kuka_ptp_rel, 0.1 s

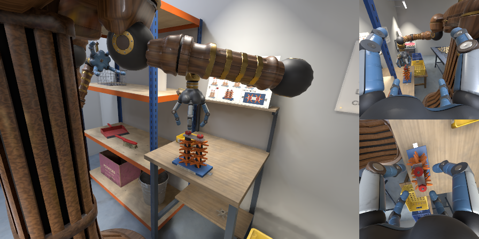R joints 55 81 -91 139 83 -96 140, 463 -178 244, 1 0 -100, 55 -83 1, 100, tips 0 -60 179, 60 0 179, 0 60 179, -59 0 179. L joints 89 30 -38 134 151 -97 106, 301 304 549, -6 -100 5, -74 7 67, 195, tips 0 110 179, 110 0 179, 0 -110 179, -110 0 179. Torso joints 401. Base. Camera -200 -653 495, 74 61 -28, 65 -76 4

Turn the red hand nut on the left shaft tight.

R: PTP_REL {A1 2.60, A2 0.71, A3 1.80, A4 0.24, A5 1.86, A6 -0.64, A7 -2.36}
R: GRIP(100.3)
